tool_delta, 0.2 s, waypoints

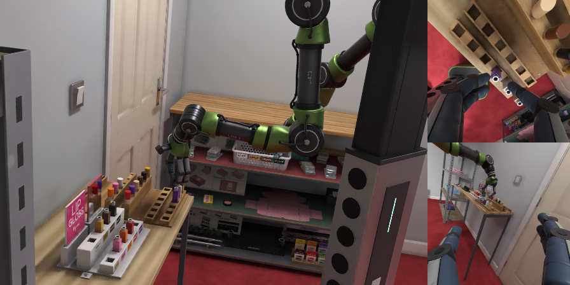R 271 592 1850, -77 -2 -63, -57 -43 70, 126, tips 0 -75 146, 12 74 147, -12 74 147. L -66 611 1457, 0 100 0, -57 0 82, 30, tips 0 24 145, 12 -23 147, -12 -23 147. Base. Camera 705, 3 31 95, 100 -10 0

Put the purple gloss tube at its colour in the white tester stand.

R500500501501500500500i500500500m500500500 L499501507499500500499t500500500i500499500m500500500 B500500500
